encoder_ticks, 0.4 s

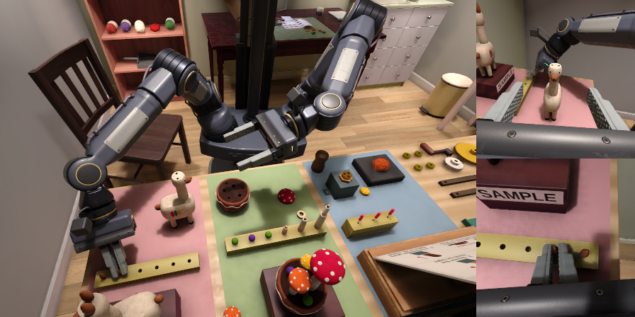R joints -11 48 -51 61 53 55 114, 698 -326 39, 56 23 -80, 38 -93 0, 7. L joints -26 21 -7 97 74 42 75, 508 -74 224, 33 -91 -24, -94 -34 0, 82. Torso joints 274. Base. Camera 881 -75 591, -69 1 -73, -1 100 2
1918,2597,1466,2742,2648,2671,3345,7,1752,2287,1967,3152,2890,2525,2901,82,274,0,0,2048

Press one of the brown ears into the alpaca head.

1872,2549,1430,2702,2593,2742,3422,0,1752,2287,1968,3152,2890,2524,2901,82,274,0,0,2048
